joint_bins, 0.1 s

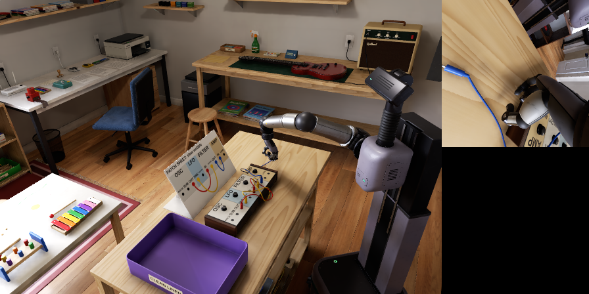R joints 118 0 -60 88 -119 86 -24, 425 -388 62, 34 -13 -93, -54 78 -30, 13, tips 14 21 90, 14 57 91, 6 37 62, -8 34 56. Torso joints 701. Base. Camera 911 1057 1068, -14 -84 -52, -98 18 -4

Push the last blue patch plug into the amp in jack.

121 131 126 117 119 134 131 43 128 128 128 128 128 128 128 128 128 128 128 128 128 128 128 128
